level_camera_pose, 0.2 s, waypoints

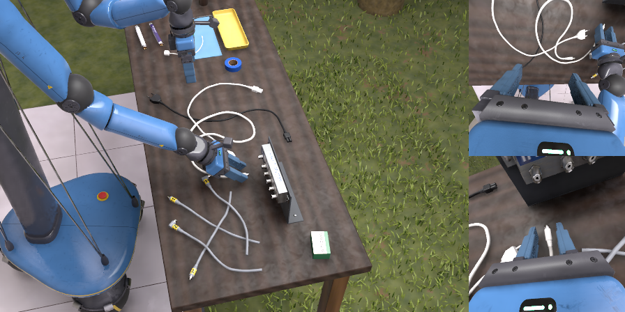R 17 1289 1053, 73 68 7, 8 1 -100, 37. L -132 1072 1270, 9 99 -7, 8 -8 -99, 94. Camera 2111, 0 76 65, 100 0 0
R504822513573568507508501400037 L467768568509599493508492401094

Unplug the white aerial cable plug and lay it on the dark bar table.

R499807513573568507509501400038
